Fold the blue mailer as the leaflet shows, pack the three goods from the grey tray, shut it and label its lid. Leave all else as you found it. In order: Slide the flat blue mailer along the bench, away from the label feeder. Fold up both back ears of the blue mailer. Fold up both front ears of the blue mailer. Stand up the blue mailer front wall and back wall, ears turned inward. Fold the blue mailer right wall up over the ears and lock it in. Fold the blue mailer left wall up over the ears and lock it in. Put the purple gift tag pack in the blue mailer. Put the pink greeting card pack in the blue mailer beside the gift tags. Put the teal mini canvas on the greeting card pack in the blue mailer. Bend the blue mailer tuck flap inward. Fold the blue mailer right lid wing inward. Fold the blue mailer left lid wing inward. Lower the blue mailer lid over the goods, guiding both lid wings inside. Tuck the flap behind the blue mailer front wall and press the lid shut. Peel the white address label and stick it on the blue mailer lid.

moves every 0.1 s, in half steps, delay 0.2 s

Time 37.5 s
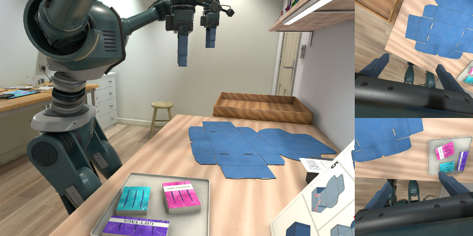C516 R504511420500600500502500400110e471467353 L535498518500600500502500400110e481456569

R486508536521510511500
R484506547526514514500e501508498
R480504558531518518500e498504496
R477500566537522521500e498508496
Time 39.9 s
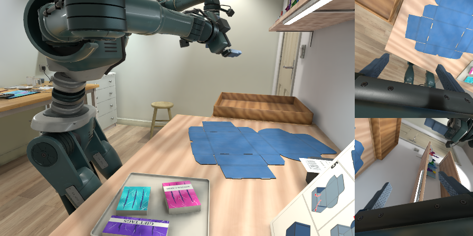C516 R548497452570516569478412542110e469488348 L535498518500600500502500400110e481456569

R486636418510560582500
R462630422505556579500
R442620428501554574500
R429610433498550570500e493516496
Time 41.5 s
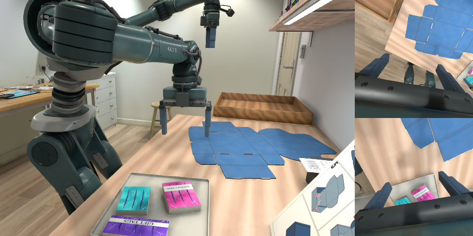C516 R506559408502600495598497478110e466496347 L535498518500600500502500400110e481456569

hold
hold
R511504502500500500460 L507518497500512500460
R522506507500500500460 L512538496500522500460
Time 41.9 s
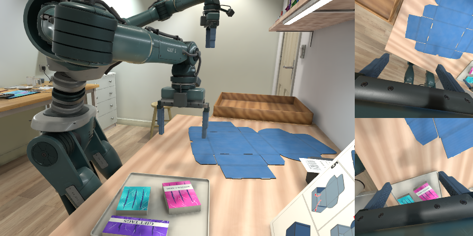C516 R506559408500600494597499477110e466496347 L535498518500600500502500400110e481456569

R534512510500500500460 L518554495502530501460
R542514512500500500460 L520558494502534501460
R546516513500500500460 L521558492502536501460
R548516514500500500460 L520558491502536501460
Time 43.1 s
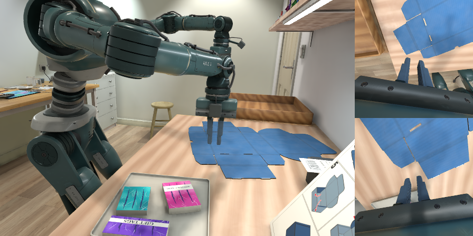C516 R531568416499600495597499477006e483502361 L547533514499600503435502424009e492473563

R548514514 L519558493502536501500
R549516512 L519560493502536501500
R546516513 L519562493502536501500e512528477
R546516513 L521564492500536500500e514530474
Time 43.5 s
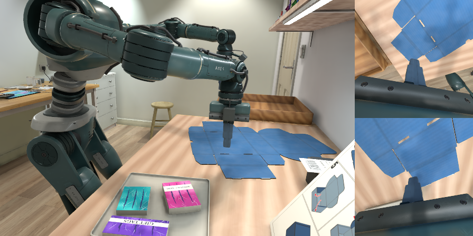C516 R541571419499600495597499477000e488504369 L551546513499600505417502444000e495480559

R546516513 L520572491500534500500e512536474
R546516513 L518582495502532501500
R546516513 L512590496503522499500
R545514512 L507588497501512498500
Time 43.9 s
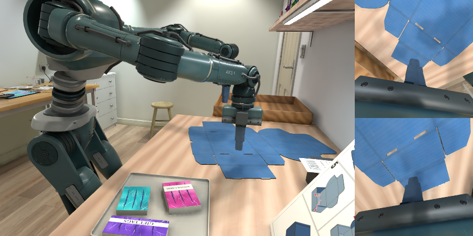C516 R551575421499600495597499477000e493506377 L555561512499600505406501466000e498488553

R534512510 L503572499
R525508506 L500548500498502499500
R512504503 L500524500
R504502500
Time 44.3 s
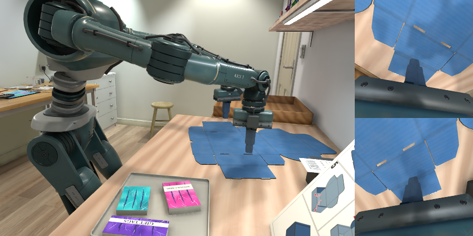C516 R558577424499600495597499477000e496507386 L556576511500600506404502472000e498497549

hold
hold
R498508499 L500506500
R497516498 L502512501
R497526498498498499500 L503522499
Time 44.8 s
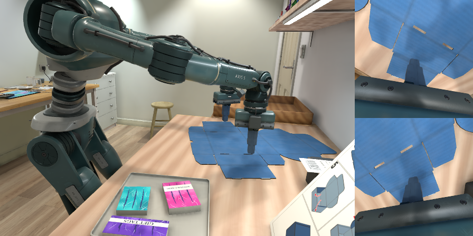C516 R559577424500600495597499477000e497507386 L556577511501600505404502472000e498498549

R497532498 L503528499
R497532501 L501528498e499510490
R498526499 L500524500e501506491
R500518500 L500518500
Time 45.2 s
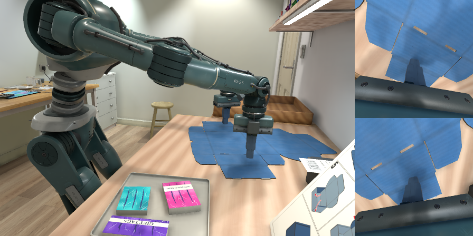C516 R558583423500600494598498478000e496510387 L557582511500600505404502472000e498500547

R500514500 L500514500
hold
L500506500
hold
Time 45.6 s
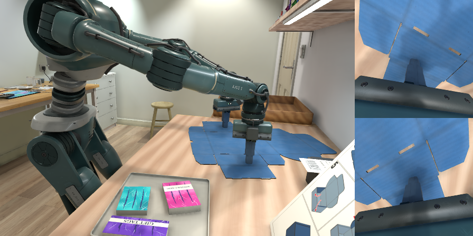C516 R558586423501600494598498478000e496511388 L557585511501600505404502472000e498501546

hold
R480508506e497496486 L481506507
R460508515 L461506513
R442508520 L442506520
R436508523 L436506523
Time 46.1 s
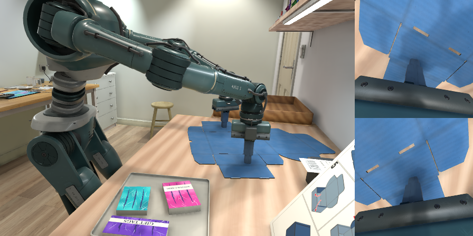C516 R555586424501600494598498478000e495510385 L553585512501600505404503472000e497500550

R431510523 L435508525
R432510521 L436508523
R441510519 L442508520e480488542
R454506516 L456504517e486488529
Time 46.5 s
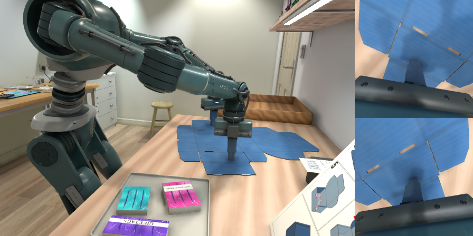C516 R542586429502600494598497478000e492511378 L541585517502600505404503472000e493498562

R476494508 L478492512
R501480503 L502478511
R538474500499500502500 L538474515
R567480502 L568484527
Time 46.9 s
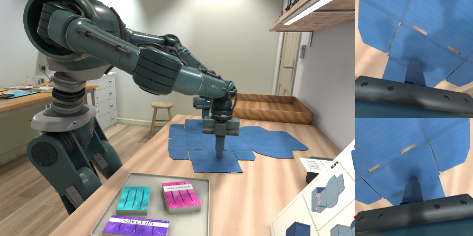C516 R537584431501600494598498478000e491511376 L536583520501600505404502472000e491495567

R583490503 L582496531
R583494503 L581500530
R563500502 L560502521
R539506501 L538506515
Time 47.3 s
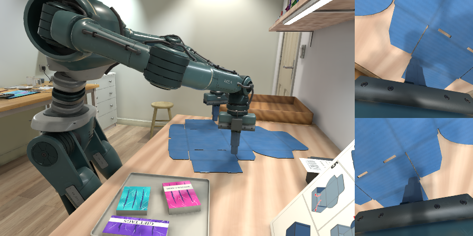C516 R552581432500600494598499478000e496510387 L551581525500600505404502472000e493497561

R519506500 L517506506
hold
L500500500
hold
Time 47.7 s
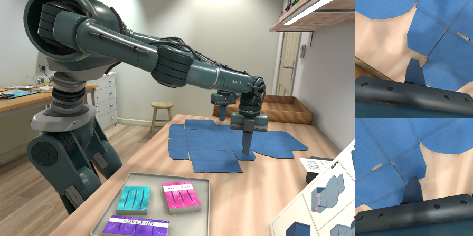C516 R558582432500600493598499478000e498510392 L556582527500600505404502472000e495499558

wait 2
L506502499
R500502500 L510506499
R503516499e503500507 L508518498
R507528500500502500500 L503526499e504510486
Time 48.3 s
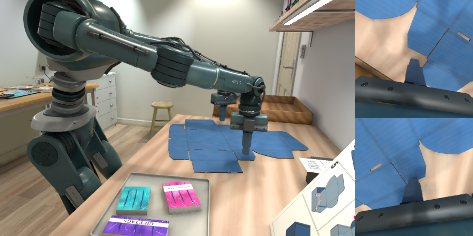C516 R558582432500600493598499478000e498510392 L557582527501600505404502472000e495500557

R507526500 L500524500
R502516501 L501512498
R498516499 L501508491
R498522499 L500506481
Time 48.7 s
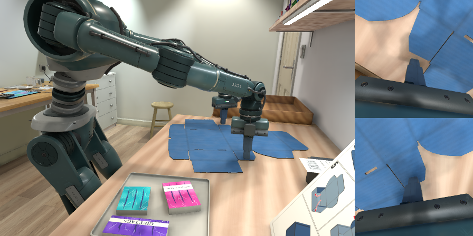C516 R559586432500600494597498477000e498511394 L557586527501600505404502472000e496501555

L501506472
L503504473
R498522499 L501498479
L502488482
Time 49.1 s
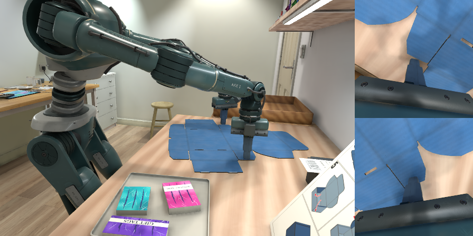C516 R559586432501600494597498477000e498511394 L557586525501600506404502472000e496501553

L503474481496500500500
L502464478491500499500
L502458471484502499500
L503456462476502501500
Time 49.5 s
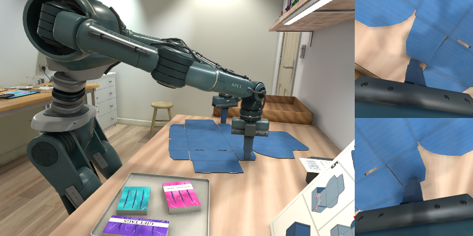C516 R559586431501600493597498477000e498511394 L557582524501600506404503471000e496499554

L503456447468502501500
L502462437465500499500e494490517
L502476426467500500500
L503488424473500502500
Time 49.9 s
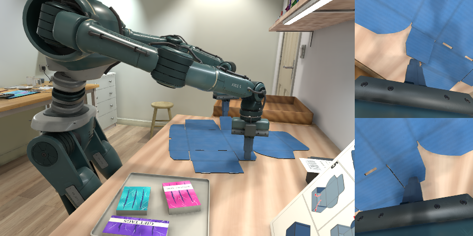C516 R559586431501600493597497477000e498511394 L558572517501599489404498472000e495496558

L503508424477500499500
L504526427479500499500
L504544438486500500500
R496520502 L503554447493500500500
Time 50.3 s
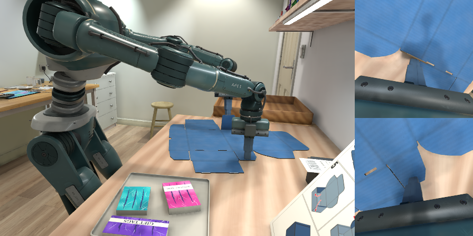C516 R559586431501600493597498477000e498511394 L558571501502596471404494473000e496501554

R496506502 L501562461497500501500
R495494497 L502560475
R497492472 L502540489
R501496446 L497526498
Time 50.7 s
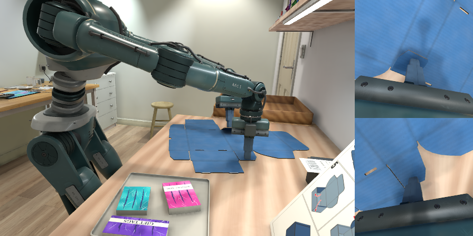C516 R559586431500600493597498477000e498511394 L558583491501594466404492474000e497508546

R502512456 L494528501
R502520485 Le500504496
R502516508
R503508518
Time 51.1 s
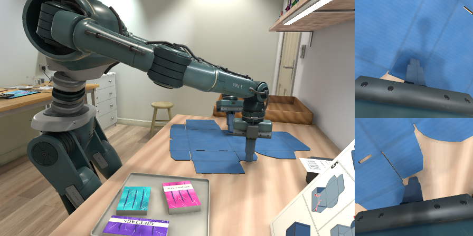C516 R558586424500600494597498477000e496511389 L559583490502594465404493473000e497508546

R503508525
R502506527
R503498525
R502488527
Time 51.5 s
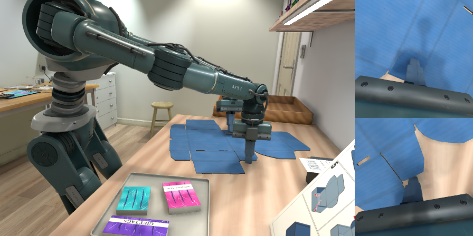C516 R558586425500600492597498477000e497512391 L559583490503594466404493473000e497508545

R502476527507498500500
R501466529510498499500
R502458534519498500500
R503454544526498500500
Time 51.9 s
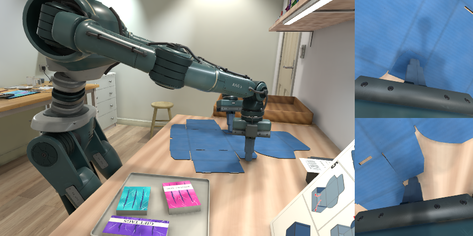C516 R558583426500600492597498477000e497510390 L559583491503594466404493473000e497507546

R501456558532498501500e497490486
R501462569535500501500e500492493
R500478578532500501500
R501490577528500501500
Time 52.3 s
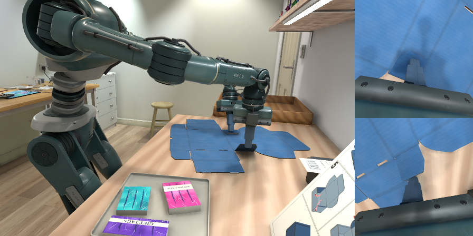C516 R558573434500600509597502478000e497507387 L559583491503594466404493473000e497507546

R502508575525500502500
R503526570521500501500
R502540560514500500500
R503548547507500500500
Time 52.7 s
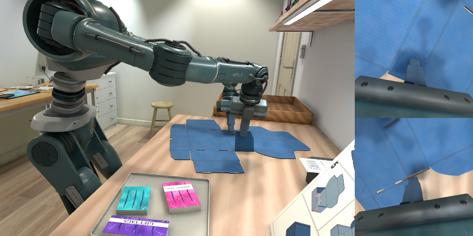C516 R558572450499596528597507479000e497511392 L559583491503594466404493473000e497507546

R504544531
R503532518 L492524497
R503504502 L492508505
R501474487497500501500 L491486514503500502500
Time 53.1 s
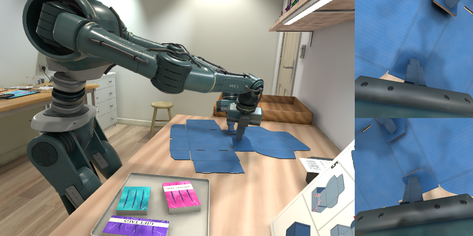C516 R558581459499595532597508479000e497516399 L559583491503594466404493473000e497507546

R497442467491502499500 L493450529509500501500
R487428456486500500500e501454453 L494416543512500500500
R469436445481500500500e496456443 L479416555516500501500
R450456440478500500500e487464435 L458434563521500501500
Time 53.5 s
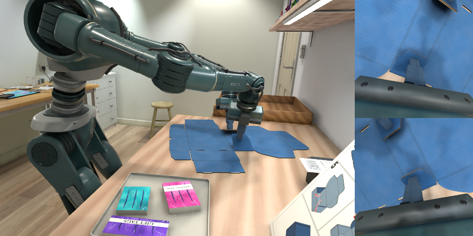C516 R558574455499596529597507478000e498510392 L558576494502595470404493473000e497501552

R432480443478500500500 L436462564523500501500
R418496450480500502500 L419486560521500501500e471458564
R410510462483500501500 L409506554518500502500e468470562
R407518472486500500500 L406516547516500501500
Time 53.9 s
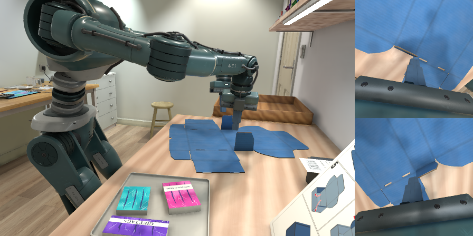C516 R546565443500599514597503477000e494505378 L548564507502599484404497472000e492490566

R405522475487498501500 L404522543513500501500
R406520476487498501500 L403522540513500501500
R406522476487500501500e474500470 L402524539513500501500
R408526477487500501500 L404526539512500503500
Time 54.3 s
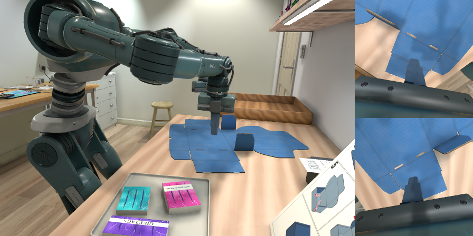C516 R527568436501600504597500478000e487506368 L528568517502600495404500472000e484488577

R419538479489500502500 L413538537511500502500
R432552483492500502500 L426552531509500501500
R461550490494500501500 L455552519
R486540496 L484544506
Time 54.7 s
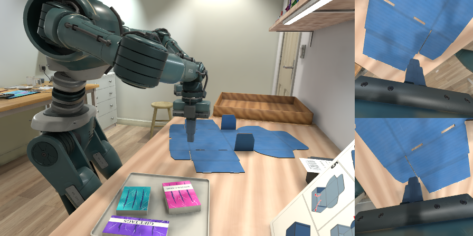C516 R509575431500600495597499478000e482508363 L509575525501600503404502472000e477489584

R500524500 L500524500502500501500
hold
L500500500
hold
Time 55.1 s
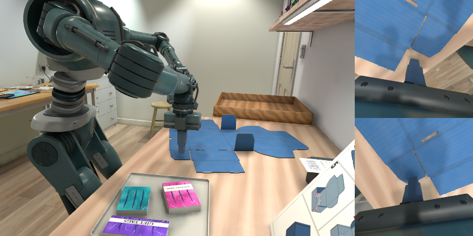C516 R506582430500600494597499478000e482511364 L505582526501600505404502472000e477492584

R503500499
R507502497500498500500
R510506495 L500504500
R508516495501498498500 L498516499500498500500
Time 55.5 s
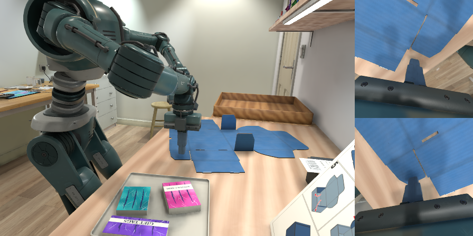C516 R506582430500600494597499478000e482511364 L505582526501600505404502472000e477492584

R503526499 L497528498
R500524500 L497526498500498500500e508508491
R500514500 L499514497
R500514500 L502504489
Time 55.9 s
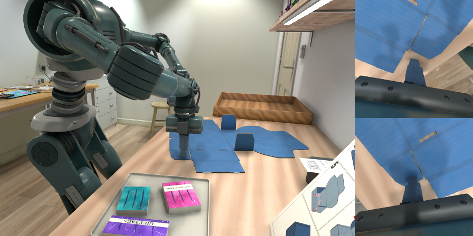C516 R508586430501600494598498479000e481512364 L504586526501600505404502471000e478494583

R500520500 L501504479
R500522500499500502500 L501504472
L502502475
L503494481
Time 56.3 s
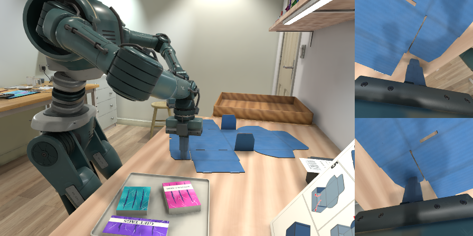C516 R508586430501600494598497479000e481512364 L504586524501600506405503470000e480494581

L503484481
L502472478493500500500
L503464476490500501500
L503456469483502501500
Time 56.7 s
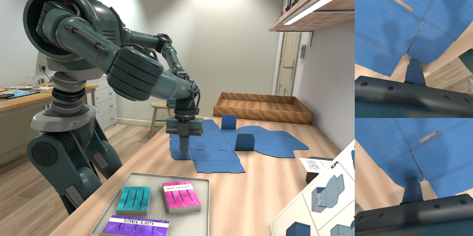C516 R508586429501600493598497479000e481512364 L504584523501600507405503470000e481493580

L504452460474502500500
L504454446466500497500
L503460436463500498500
L503476424467500500500e502504497
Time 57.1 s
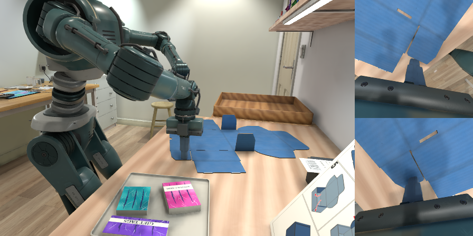C516 R508586429501600493598497479000e481512364 L505575518501600496405499470000e477490584

L505490425471500501500e513508487
L505506425477500499500e522518476
L503524428479500499500e523526475
L503540436486500500500
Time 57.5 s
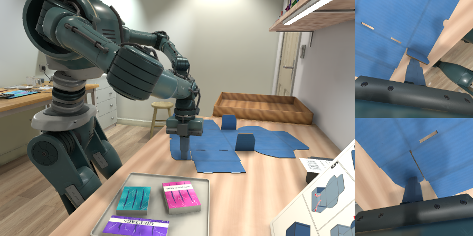C516 R508586429502600494598497479000e481512364 L505571503502597474404494471000e479492582

R494518501 L503552447491500499500
R494506501 L503560462
R495492497 L502558475
R498490470 L500538488
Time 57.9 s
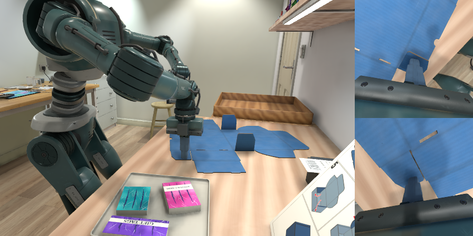C516 R508586430501600494598497479000e481512364 L506579491502594466404492472000e485500575

R501496446 L498524499
R502512456500500500500e478488474
R502520485
R502514508
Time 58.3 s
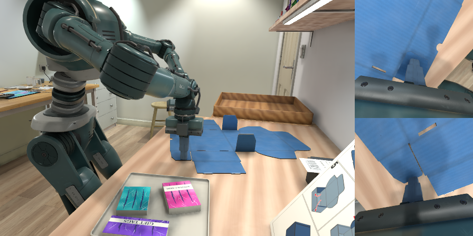C516 R507585423501600494598498479000e477510359 L506583488503594465404493472000e485502573

R502506520
R502506527 L496524502
R501504529
R500498526
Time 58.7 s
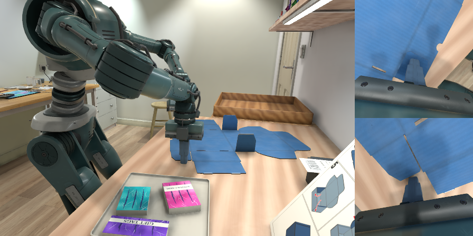C516 R508587423501600493598498479000e479511360 L506583488503594465404493472000e485502573

R500488526
R500474526507498500500
R501464529512498500500
R501456536519500500500
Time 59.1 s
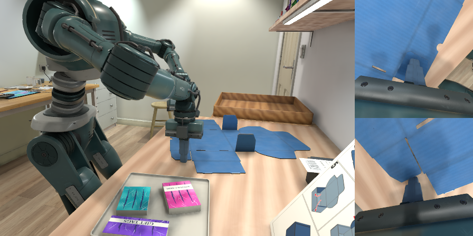C516 R507585424500600491598498479000e479510361 L507583489503594466404493472000e485501573

R500454545528500501500
R500454559535498501500
R499462568538498500500
R499478575535500501500
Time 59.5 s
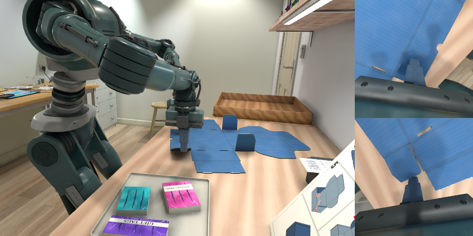C516 R507576429500600502598500478000e478507358 L507583489503594467404493471000e485501573

R499490575528500501500
R499506575523500501500e517518525
R500524571521500501500
R500538559513500501500
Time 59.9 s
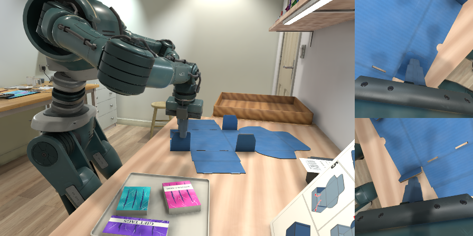C516 R507571444499597524598506480000e480510361 L507583488503594466404493472000e485502573

R502546546509500501500
R501542532
R503530518 L496522500501500503540
R502500501497500501500 L496506502505500503540
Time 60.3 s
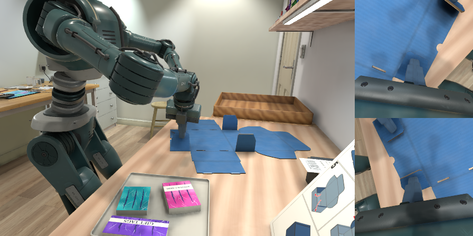C516 R506579456499594533598508481000e482516367 L507583488503594466404493472000e485501573

R500470486494500501500 L498484503508502503540
R494440468488496500500 L512450500513504501540
R484424459481492497500 L525424490515508498540
R466432460476484497500 L550444470514514497540
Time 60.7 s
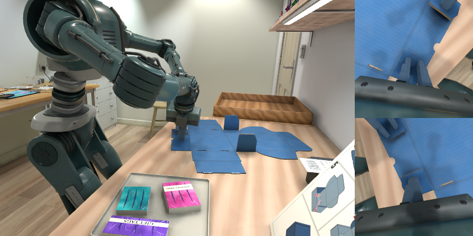C516 R506577455498595530598508481000e483514366 L506581489502595469404493472025e487499572

R454454464473478497500 L572480453510522495540e541482431
R449476472473476497500e516472508 L583504444506526494536e540498419
R449494475474476496500 L581516443504524493500
R458528480479480496500 L562542454503518495500
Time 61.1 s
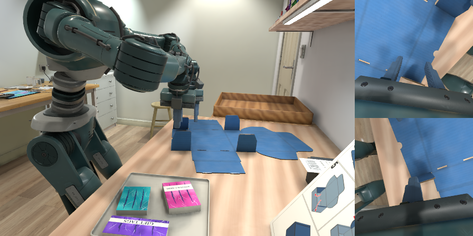C516 R499565447499599514600502492000e485506365 L518572482501597478401497484061e495494559

R469560485484486499500 L541566469500512496500
R484566495490492501500 L520564487499506497500
R496550500 L507546497
R500526500 L502532501
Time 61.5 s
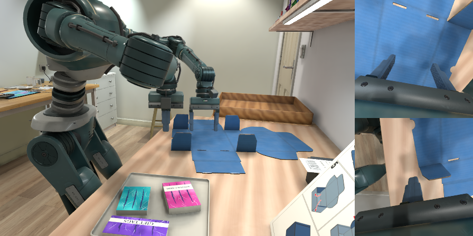C516 R491572443500600500600500505000e486509368 L530581473501598479400500496084e498502547

L499530502
L499528502
hold
R503502499
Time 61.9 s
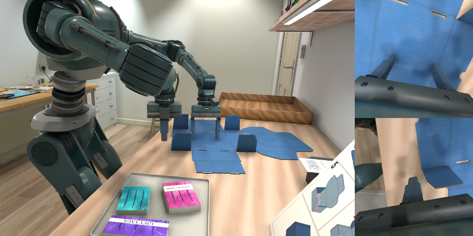C516 R491576443500600499600500505000e486511369 L530585473501598479400500496084e498504546

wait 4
R504502500
hold
hold
hold
